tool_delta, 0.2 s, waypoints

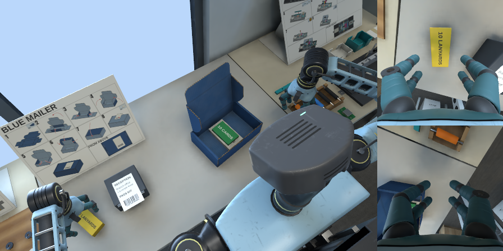R 330 810 562, -1 100 0, 78 1 -62, 34, tips 19 -25 131, 19 25 131, -19 25 131, -19 -25 131. L -408 877 197, 0 100 0, 59 0 81, 75, tips 18 45 131, 19 -46 131, -19 -46 131, -19 46 131. Base. Camera 1752, -5 85 52, 100 6 0

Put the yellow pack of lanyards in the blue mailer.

R500500500500499500501t500500500i500501500m500499500r500501500 L499501561500500501486t500493500i500507500m500507500r500493500 B500500500
